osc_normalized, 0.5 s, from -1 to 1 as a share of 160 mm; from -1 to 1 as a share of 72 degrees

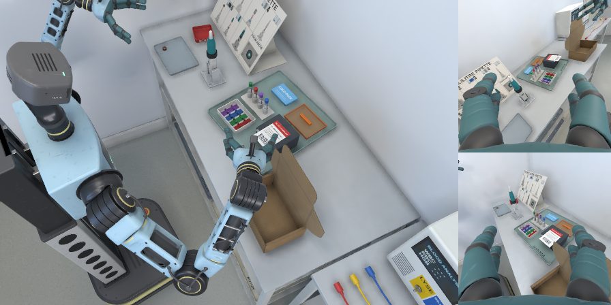R 476 -251 330, 55 74 -39, 78 -62 -6, 112, tips 19 -66 131, 19 66 131, -19 66 131, -19 -66 131. L 398 315 374, 66 -67 -34, -75 -59 -29, 112, tips 19 66 131, 19 -66 131, -19 -66 131, -19 66 131. Base. Camera 139 -682 1174, 27 43 -86, 85 -53 0

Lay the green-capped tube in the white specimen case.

[0.000, 0.000, 0.000, 0.000, 0.000, 0.000, -1.00, 0.000, 0.000, 0.000, 0.000, 0.000, 0.000, 0.000, 0.000, 0.000, 0.000, 0.000, 0.000, 0.041, -0.023, -0.005, -0.023, 0.029, 0.015, -0.71, 0.000, -0.075, 0.000, 0.000, 0.075, 0.000, 0.000, 0.075, 0.000, 0.000, -0.075, 0.000, 0.000, 0.000, 0.000]
